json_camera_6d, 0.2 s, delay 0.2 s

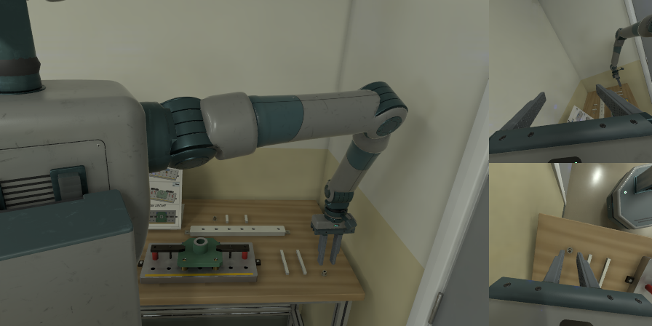R 270 319 1150, -5 91 41, -99 1 -15, 31. L -604 -232 908, 86 -9 50, 42 67 -60, 128. Base. Camera 805, 6 -91 -41
{"right": {"position": [0.270, 0.319, 1.150], "rotation": [0.143, 0.409, -0.901, -0.988, 0.013, -0.151], "gripper": 0.031}, "left": {"position": [-0.604, -0.232, 0.908], "rotation": [0.283, -0.732, -0.620, 0.424, 0.675, -0.604], "gripper": 0.128}, "base": [0.000, 0.000, 0.000]}

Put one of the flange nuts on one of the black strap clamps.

{"right": {"position": [0.270, 0.343, 1.163], "rotation": [0.152, 0.405, -0.902, -0.987, 0.009, -0.162], "gripper": 0.031}, "left": {"position": [-0.604, -0.232, 0.908], "rotation": [0.282, -0.732, -0.621, 0.424, 0.675, -0.603], "gripper": 0.128}, "base": [0.000, 0.000, 0.000]}
